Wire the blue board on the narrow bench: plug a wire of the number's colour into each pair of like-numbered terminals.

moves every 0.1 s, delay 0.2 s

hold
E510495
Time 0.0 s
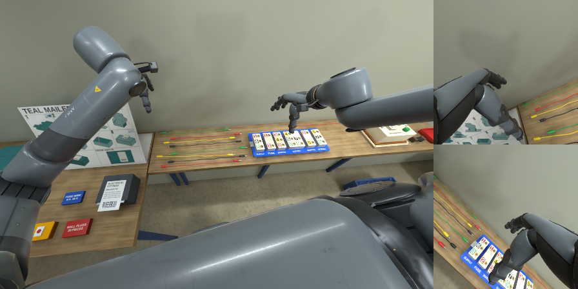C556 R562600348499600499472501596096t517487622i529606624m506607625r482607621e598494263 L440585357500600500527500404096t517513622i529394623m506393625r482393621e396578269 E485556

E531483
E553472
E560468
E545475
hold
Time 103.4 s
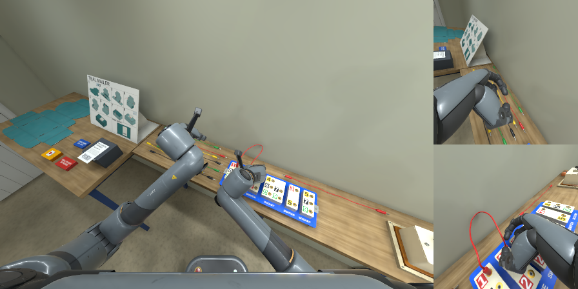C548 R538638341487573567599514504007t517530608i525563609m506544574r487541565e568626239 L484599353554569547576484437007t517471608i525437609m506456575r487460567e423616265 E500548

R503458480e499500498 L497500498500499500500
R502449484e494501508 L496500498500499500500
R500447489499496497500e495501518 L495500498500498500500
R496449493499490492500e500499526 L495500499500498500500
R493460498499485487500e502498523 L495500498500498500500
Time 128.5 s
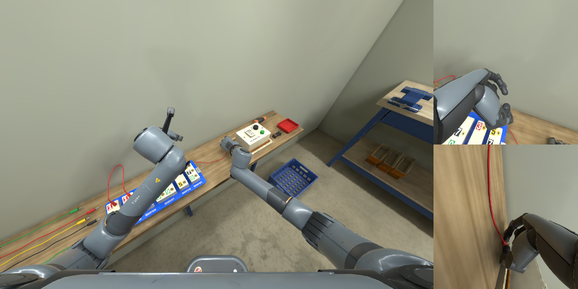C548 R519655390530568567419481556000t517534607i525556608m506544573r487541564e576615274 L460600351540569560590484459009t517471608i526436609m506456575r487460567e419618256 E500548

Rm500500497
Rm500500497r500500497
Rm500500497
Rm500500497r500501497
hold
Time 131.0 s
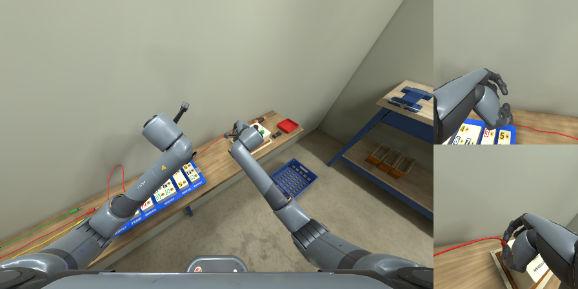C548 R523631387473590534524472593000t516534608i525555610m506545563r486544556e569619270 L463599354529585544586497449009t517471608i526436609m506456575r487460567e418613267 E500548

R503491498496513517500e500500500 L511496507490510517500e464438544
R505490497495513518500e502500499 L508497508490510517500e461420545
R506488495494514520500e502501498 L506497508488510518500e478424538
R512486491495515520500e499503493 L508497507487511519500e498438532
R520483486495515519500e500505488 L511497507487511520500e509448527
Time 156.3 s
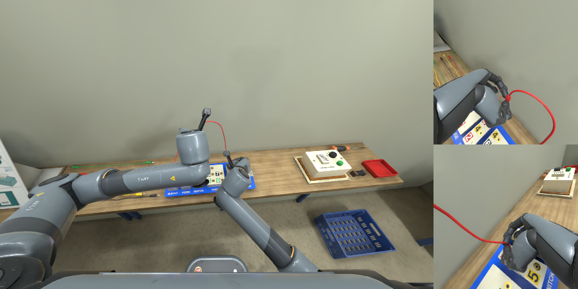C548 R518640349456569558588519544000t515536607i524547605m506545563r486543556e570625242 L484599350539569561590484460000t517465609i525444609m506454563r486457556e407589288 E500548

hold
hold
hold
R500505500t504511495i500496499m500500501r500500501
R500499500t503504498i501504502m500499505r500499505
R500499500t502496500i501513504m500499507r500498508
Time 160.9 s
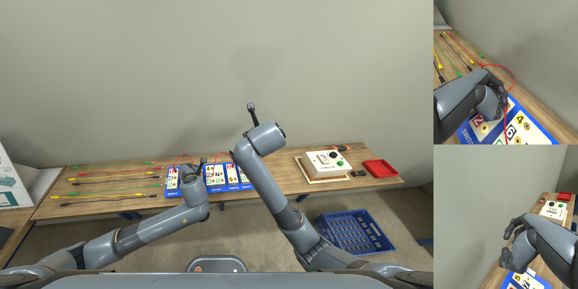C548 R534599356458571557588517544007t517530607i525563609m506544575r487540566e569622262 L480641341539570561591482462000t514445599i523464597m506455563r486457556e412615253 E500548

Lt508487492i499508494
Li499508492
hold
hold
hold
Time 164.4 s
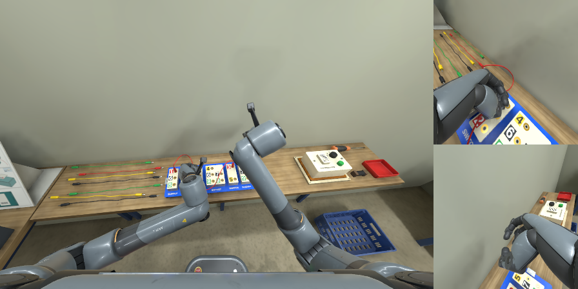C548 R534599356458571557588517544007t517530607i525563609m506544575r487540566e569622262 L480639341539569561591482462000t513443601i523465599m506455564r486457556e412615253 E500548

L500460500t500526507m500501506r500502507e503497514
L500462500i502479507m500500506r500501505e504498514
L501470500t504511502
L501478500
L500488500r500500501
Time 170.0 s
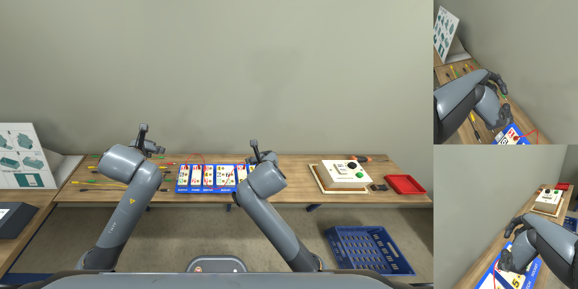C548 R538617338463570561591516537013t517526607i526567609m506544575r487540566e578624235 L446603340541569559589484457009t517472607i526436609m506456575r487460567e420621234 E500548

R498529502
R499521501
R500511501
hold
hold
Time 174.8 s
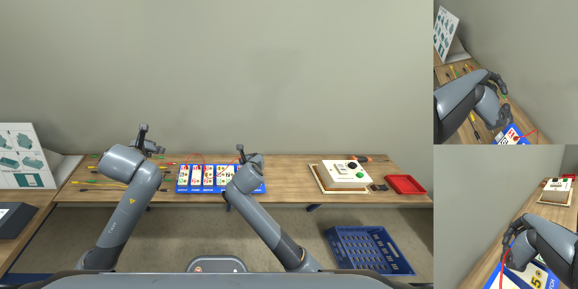C548 R532628348466567566593515532000t517537607i524549608m506544570r487541562e573625240 L446603339541569559589484457009t517472607i526436609m506456575r487460567e420621234 E500548

R510474495513523502500e487501511
R511474495513523502500e484501512
R512475495512522502500e483501512
R514476495511520501500
R519478495510516501500
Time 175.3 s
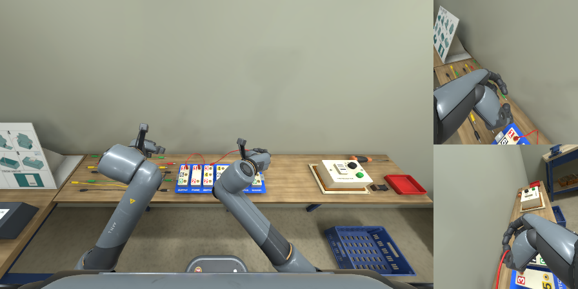C548 R539613345494550587599517497000t517537607i524549608m506544570r487541562e565626243 L446603339541569559589484457009t517472607i526436609m506456575r487460567e420621234 E500548

R523481496508512501500
R527485497506507500500
R529488497505503500500
R530490497504501500500e519499491
R531490497503500499500e520498491
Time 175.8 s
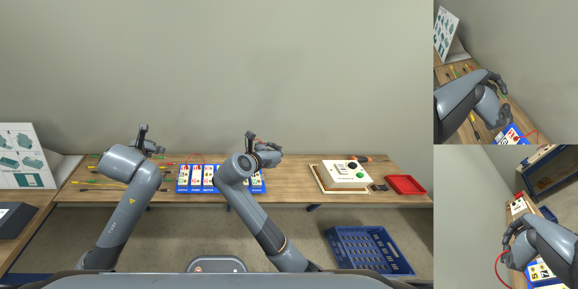C548 R550602344517535592594521475000t516537607i524549608m506544570r487541562e562626246 L446603339541569559589484457009t517472607i526436609m506456575r487460567e420621234 E500548

R530491497503500499500e518498490
R530492497503500500500e511499486
R531494497e508499484
R531498497e511498485
R530503497499500500500
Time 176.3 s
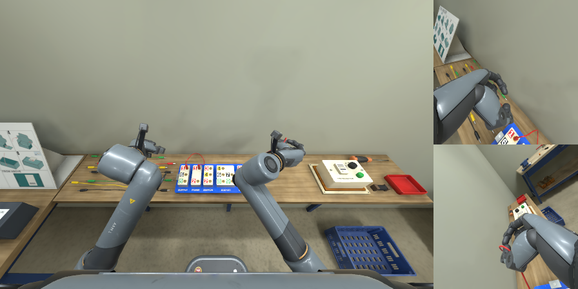C548 R566597343518529594594522475000t516537607i524549608m506544570r487541562e571625240 L446603339541569559589484457009t517472607i526436609m506456575r487460567e420621234 E500548

R530509497498500500500
R528514497496500500500
R526517497495500501500
R525519497495500501500e510496487
R525519497494500501500e511495488
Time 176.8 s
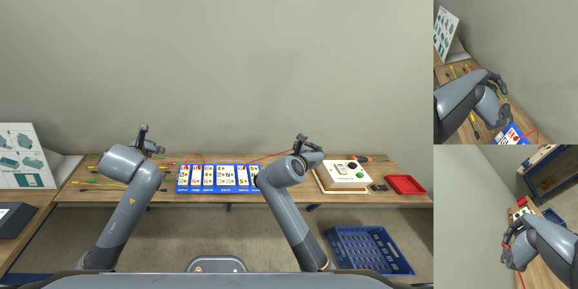C548 R582600342517531593595521475000t516537607i524549608m506544570r487541562e577624232 L446603339541569559589484457009t517472607i526436609m506456575r487460567e420621234 E500548

R525520498492497499500i500499499e513494487
R524520498490494496500e517491485
R518516498488489491500
R512512499486485488500
R508509499485483487500
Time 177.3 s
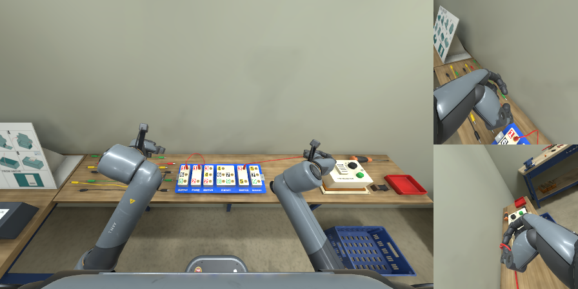C548 R595611341514543589596516477000t516536607i524549608m506544570r487541562e584621225 L446603339541569559589484457009t517472607i526436609m506456575r487460567e420621234 E500548

R505507500486482486500
R504506501486481486500e531478490
R504507501486481486500e531476492
R504507501486482486500e529476494
R504507500486482486500
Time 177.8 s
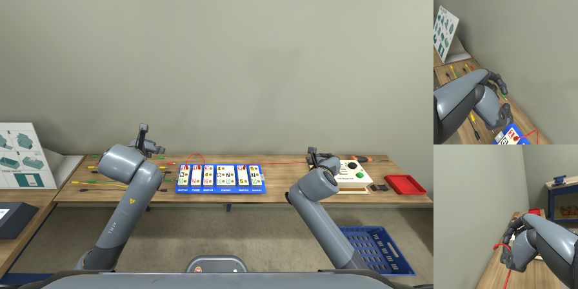C548 R599617341502562578599489507000t517536607i524549608m506544570r487541562e598612219 L446603339541569559589484457009t517472607i526436609m506456575r487460567e420621234 E500548

R504506500486481486500
R504506501486481486500
R504506501486482485500e526470503
R504508501486482485500e525468505
R504508501486481486500i500499500e523467506
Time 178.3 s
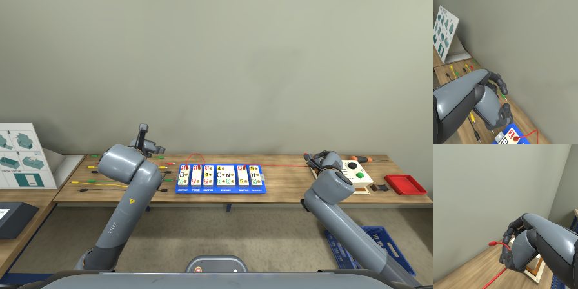C548 R600621341497580560585471543000t518535608i524549608m506544570r487541562e612599217 L446603339541569559589484457009t517472607i526436609m506456575r487460567e420621234 E500548

R505507500486481486500t499504499e522466507
R505507500486482486500e520466510
R505508500486482486500e518465513 L502499500
R506508501486481486500e516463515
R506509501486481486500
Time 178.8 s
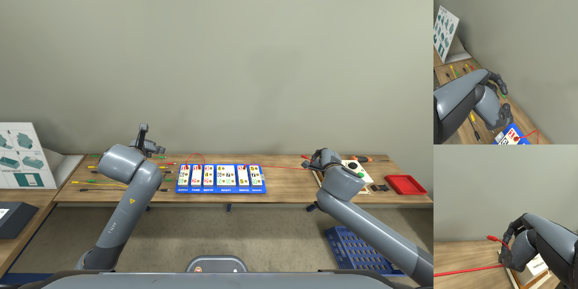C548 R601626341504592539557466575000t520535608i524548608m506544570r487541562e624582222 L446603339541569559589484457009t517472607i526436609m506456575r487460567e421621234 E500548

R506508501486481485500
R507510500485481485500
R506512500485481486500
R504516500486482486500
R499522500489485489500
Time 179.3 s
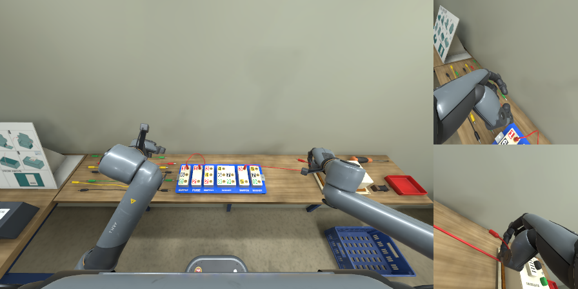C548 R602630341520596519521477595000t522536608i524549608m506544570r487541562e631566232 L446603340541569559589484457009t517472607i526436609m506456575r487460567e421621234 E500548

R493526500493490493500
R488528500496494497500
R484526501
R483522502 L499500499
R484517502
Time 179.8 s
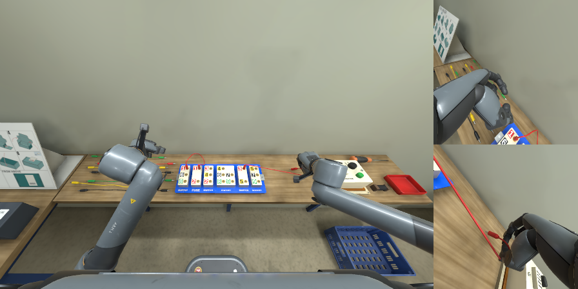C548 R597641341533594509498491600000t519537608i524550609m506544570r487541562e629570240 L446603340541569559589484457009t517472607i526436609m506456575r487460567e420621234 E500548

R490510501500498500500
R496503501
hold
hold
R500500499
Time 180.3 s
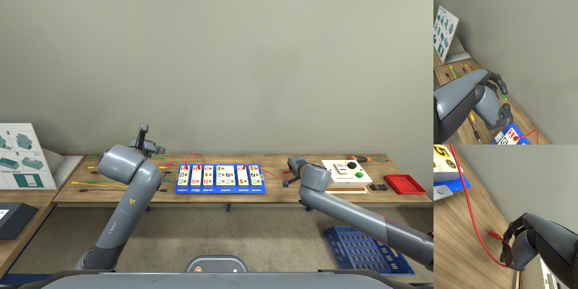C548 R591648342533594510496491600000t517537608i524549609m506544570r487541562e627579242 L446603339541569559589484457009t517472607i526436609m506456575r487460567e420621234 E500548

R500500499 L500500500
hold
Rt500501500i500499501
Rt499494507i501510510m500499509r500498504
Rt498478515i502531517m500508532r501498524
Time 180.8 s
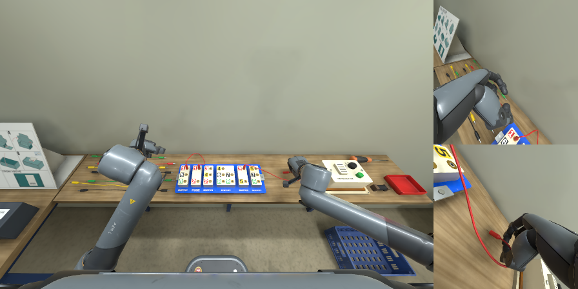C548 R591648342533594510496491600000t517537608i524549609m506544570r487541562e626579242 L446603339541569559589484457009t517472607i526436609m506456575r487460567e420621234 E500548

Rt500463515i504545514m500534550r499520551
Rt501461507i504541504m500556542r496554554
Rt501471500i502524498m500549521r495566532
Rr496547507
Rt500493498i501506498m500514499
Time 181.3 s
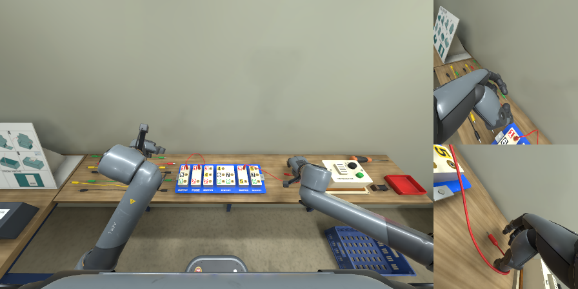C548 R591648342533594510496491600064t517503624i528594626m506573621r486559614e626579242 L446603339541569559589484457009t517472607i526436609m506456575r487460567e420621234 E500548

Ri500503499m500509499r499507498
hold
Rr500501500
R500499500500501500500
R500493500
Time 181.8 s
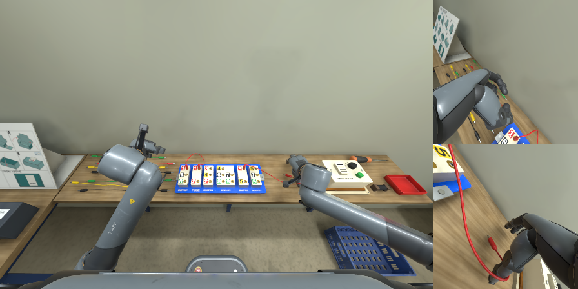C548 R591648342533594510496491600096t517487622i529606623m506607624r482607621e626579242 L446603339541569559589484457009t517472607i526436609m506456575r487460567e420621234 E500548

R500485500e505487501
R500478499
R500472500
R500469500
R500468500
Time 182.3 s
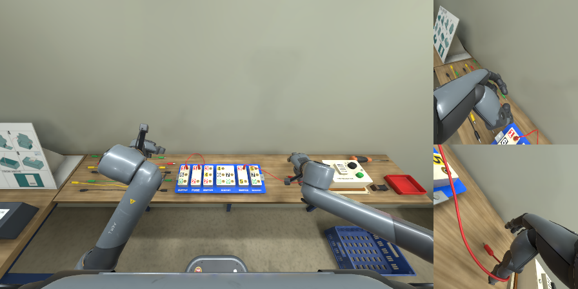C548 R591643342533594510497491600096t517487622i529606623m506607624r482607621e628575243 L446603339541569559589484457009t517472607i526436609m506456575r487460567e420621234 E500548

R500469500
R500470500
R500474500500500500500e503474501
R500480500
R500488500
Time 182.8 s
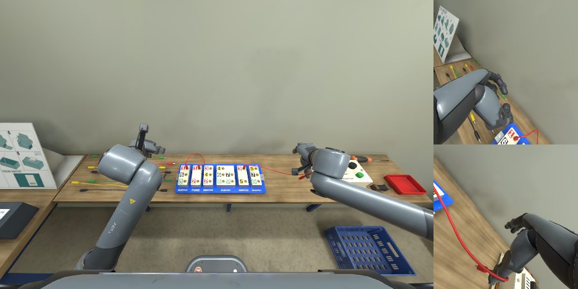C548 R591626342533594510496491600096t517487622i529606623m506607624r482607621e630562243 L446603339541569559589484457009t517472607i526436609m506456575r487460567e420621234 E500548

hold
R500500500
hold
hold
hold
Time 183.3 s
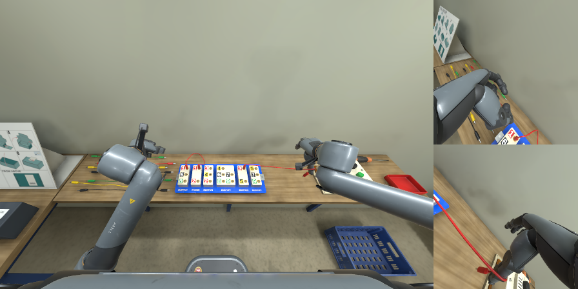C548 R591621342533594510496491600096t517487622i529606623m506607624r482607621e631556243 L446603339541569559589484457009t517472607i526436609m506456575r487460567e420621234 E500548

Rm500495501r500499500
Rm500472497r502482501
Rm500446478r504452490
Ri500499500m500447461r505438462
Rm500469456r503455451
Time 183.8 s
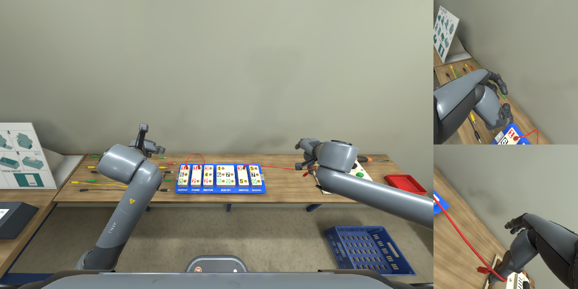C548 R591621342533594510496491600096t517487622i529606623m506597625r483602622e631556243 L446603339541569559589484457009t517472607i526436609m506456575r487460567e420621234 E500548

Rm500489472r501482462
Rm500498488r500497483
Rr500499494
Rr500501496
Rr500501496
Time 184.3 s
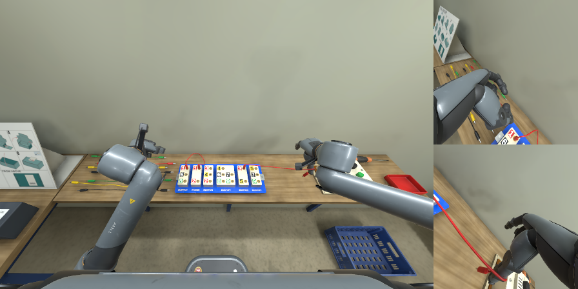C548 R591621342533594510496491600071t517487622i529605623m506544576r487539572e631556243 L446603339541569559589484457009t517472607i526436609m506456575r487460567e420621234 E500548

hold
hold
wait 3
Rt500501499
hold
hold
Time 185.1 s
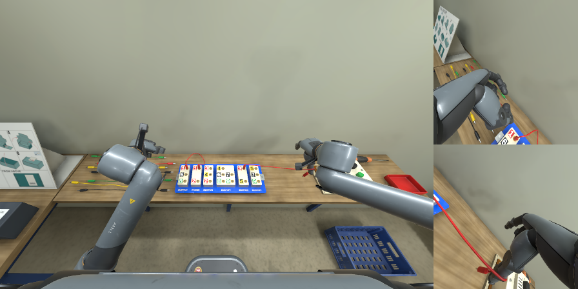C548 R591621342533594510496491600071t517487622i529605623m506544575r487540566e631556243 L446603339541569559589484457009t517472607i526436609m506456575r487460567e420621234 E500548

Rt499501500
Rt500502501
Rt500504501
Rt500504501
Rt500503501
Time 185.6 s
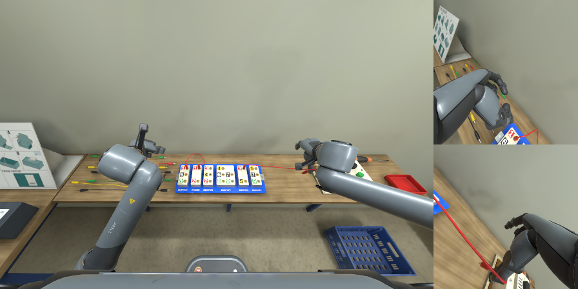C548 R591621342533594510496491600069t517489621i529605623m506544575r487540566e631556243 L446603339541569559589484457009t517472607i526436609m506456575r487460567e420621234 E500548

hold
hold
hold
hold
hold
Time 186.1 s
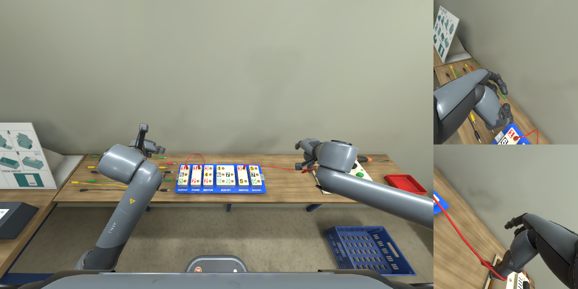C548 R591621342533594510496491600065t518493623i529605623m506544575r487540566e631556243 L446603339541569559589484457009t517472607i526436609m506456575r487460567e420621234 E500548

hold
hold
hold
hold
hold
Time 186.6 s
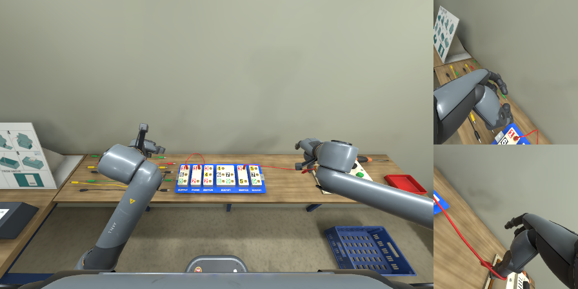C548 R591621342533594510496491600064t518494623i529605623m506544575r487540566e631556243 L446603339541569559589484457009t517472607i526436609m506456575r487460567e420621234 E500548

hold
hold
hold
Rt500499500
hold
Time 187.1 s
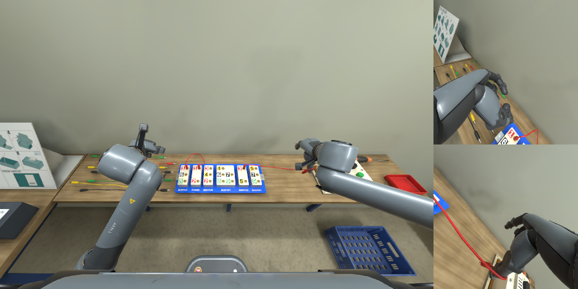C548 R591621342533594510496491600064t518494623i529605623m506544575r487540566e631556243 L446603339541569559589484457009t517472607i526436609m506456575r487460567e420621234 E500548

Rt499498500
Rt499496499
Rt499495499
hold
Rt500497499
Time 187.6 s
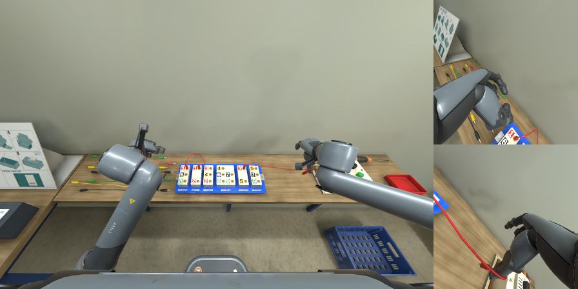C548 R591621342533594510496491600067t517491623i529605623m506544575r487540566e631556243 L446603339541569559589484457009t517472607i526436609m506456575r487460567e420621234 E500548

Rt500499500
hold
hold
hold
hold
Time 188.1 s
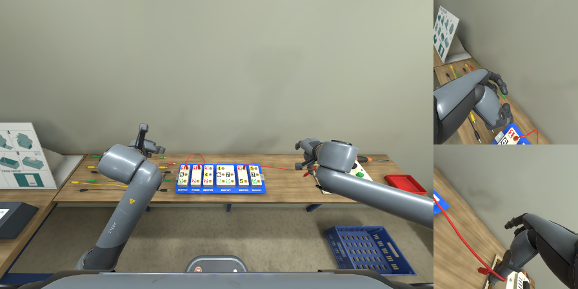C548 R591621342533594510496491600071t517487622i529605623m506544575r487540566e631556243 L446603339541569559589484457009t517472607i526436609m506456575r487460567e420621234 E500548

hold
R500501500
R501506504
R502511508
R502515511
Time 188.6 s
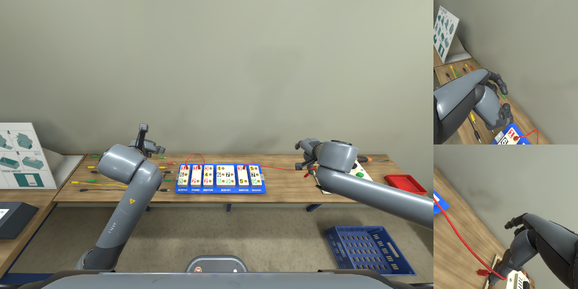C548 R591621342533594510496491600071t517487622i529605623m506544575r487540566e631556243 L446603339541569559589484457009t517472607i526436609m506456575r487460567e420621234 E500548

R502517511
R500518510
R498518509
R495518506
R492517503
